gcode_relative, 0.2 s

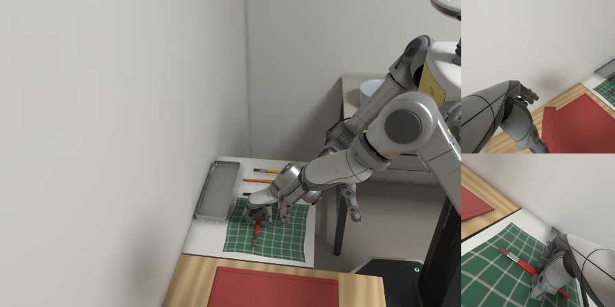R 599 99 793, 0 0 -100, 100 -7 0, 6, tips 17 36 122, 18 67 123, 7 48 69, -11 46 62. L 444 540 1287, 0 0 -100, -100 0 0, 104, tips 9 10 133, 25 -112 135, 7 -113 135, -11 -113 131. Base. Camera 505 1108 1828, 14 -80 -59, -99 -13 -5

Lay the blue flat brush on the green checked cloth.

T1 G91 G1 X-5.4 Y-9.1 Z24.4 A0.0 B0.0 C0.0 S8.5
T1 M100 (thumb) -0.3 -1.1 -0.5
T1 M100 (middle) 0.0 -0.5 4.6
T1 M100 (ring) 0.0 -1.1 5.0
